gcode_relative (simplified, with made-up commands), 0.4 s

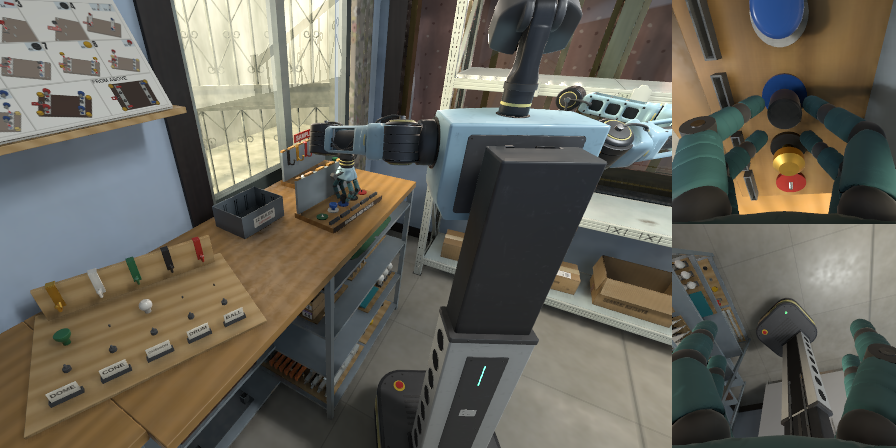R 347 -301 271, 0 0 -100, -68 -73 0, 112, tips 19 -66 131, 19 66 131, -19 66 131, -19 -66 131. L 539 363 60, 0 0 -100, 64 76 0, 32, tips 19 24 131, 19 -24 131, -19 -24 131, -19 24 131. Base. Camera -707 369 676, 85 2 -52, 3 -100 0

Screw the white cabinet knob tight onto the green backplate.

T2 G91 G1 X1.1 Y11.5 Z0.1 A-0.1 B-0.5 C50.0 S32.4
